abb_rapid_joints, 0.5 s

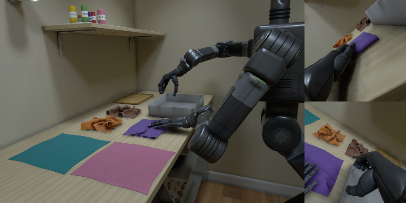R joints 92 53 -98 122 45 -65 84, 482 -160 952, 9 14 -99, 100 -2 9, 60, tips 15 9 125, 21 84 126, 4 84 125, -12 85 121, -28 87 110. L joints 33 15 -80 103 -28 -83 83, 420 -26 763, 41 0 -91, -91 0 -41, 29, tips 56 -104 74, 27 -143 97, 4 -154 102, -18 -145 97, -39 -120 89. Torso joints 295. Base. Camera 77 939 1191, 40 -89 -24, -91 -41 -2
T_ROB_R: MoveAbsJ [92.1,52.9,-98.0,121.9,45.1,-65.3,84.3], vmax, fine, tool0;
T_ROB_R: g_MoveTo 59.6;
T_ROB_R: Set_thumb [15.4,9.4,124.7];
T_ROB_R: Set_index [21.0,83.9,125.5];
T_ROB_R: Set_middle [3.8,84.2,125.4];
T_ROB_R: Set_ring [-12.4,84.8,121.4];
T_ROB_R: Set_little [-27.6,87.1,109.6];
T_ROB_L: MoveAbsJ [32.6,15.0,-80.4,103.0,-28.0,-83.4,82.8], vmax, fine, tool0;
T_ROB_L: g_MoveTo 29.4;
T_ROB_L: Set_thumb [55.6,-103.9,74.3];
T_ROB_L: Set_index [26.9,-143.0,97.0];
T_ROB_L: Set_middle [4.1,-153.6,101.7];
T_ROB_L: Set_ring [-18.0,-145.4,97.2];
T_ROB_L: Set_little [-39.5,-120.1,88.8];
Set_torso [294.9];
Set_base [0.0,0.0,0.0];

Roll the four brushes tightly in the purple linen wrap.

T_ROB_R: MoveAbsJ [92.2,53.0,-98.0,121.9,45.2,-65.3,84.2], vmax, fine, tool0;
T_ROB_R: g_MoveTo 59.4;
T_ROB_R: Set_thumb [15.5,9.5,124.7];
T_ROB_R: Set_index [20.9,83.8,125.6];
T_ROB_R: Set_middle [3.9,83.5,125.5];
T_ROB_R: Set_ring [-12.3,84.9,121.2];
T_ROB_R: Set_little [-27.5,87.1,109.6];
T_ROB_L: MoveAbsJ [33.7,15.0,-80.9,102.5,-27.2,-83.2,83.4], vmax, fine, tool0;
T_ROB_L: g_MoveTo 29.5;
T_ROB_L: Set_thumb [55.4,-103.9,74.3];
T_ROB_L: Set_index [27.0,-143.0,96.9];
T_ROB_L: Set_middle [4.0,-153.5,101.8];
T_ROB_L: Set_ring [-18.1,-145.3,97.3];
T_ROB_L: Set_little [-40.0,-122.4,85.6];
Set_base [-0.1,-0.2,0.0];
